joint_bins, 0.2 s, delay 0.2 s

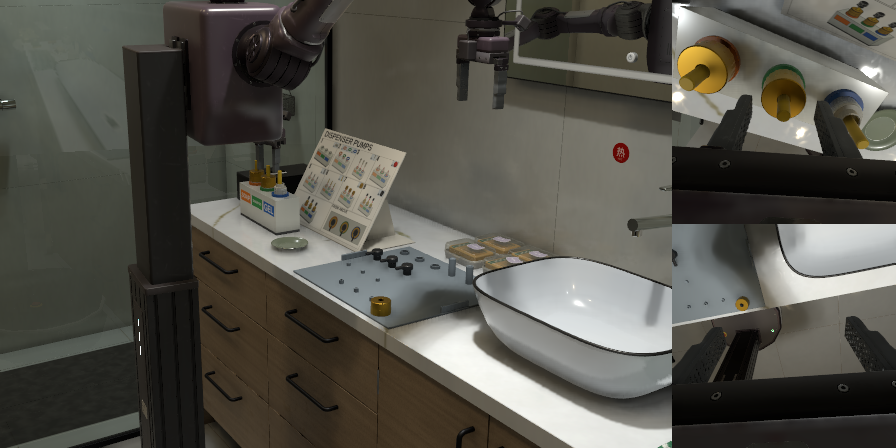R joints -22 139 31 102 -77 43 130, 460 -317 499, 0 0 -100, 0 -100 0, 110. L joints 66 84 -88 71 -68 5 -81, 373 613 174, 0 0 -100, 36 -93 0, 57. Torso joints 885. Base. Camera -519 -1685 746, 42 86 -29, 90 -44 0

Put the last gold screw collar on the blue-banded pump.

128 128 128 128 128 128 128 255 124 138 129 163 133 120 141 145 128 128 128 128
